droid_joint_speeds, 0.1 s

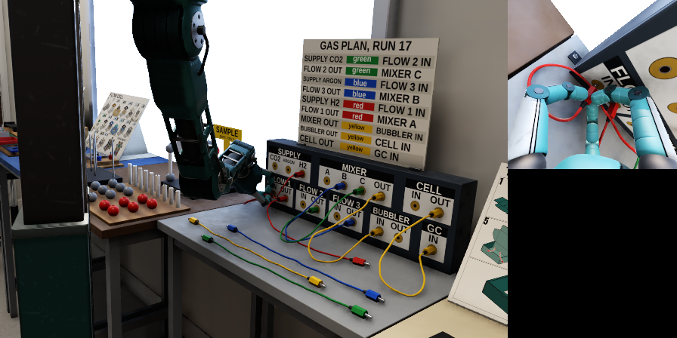R joints -56 22 77 18 -51 79, 452 479 46, 74 31 -60, 56 -78 28, 10, tips 0 -17 137, 6 4 133, -14 8 137. Torso joints 725. Base. Camera -50 -882 456, 31 93 -22, 95 -31 3

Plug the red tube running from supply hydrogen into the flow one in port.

[-0.01, -0.03, -0.04, -0.04, 0.19, -0.08, 1.00, 0.000, 0.000, 0.000, -0.007, -0.006, -0.011, 0.005, 0.000, -0.010, 0.001, 0.000, 0.000, 0.00]
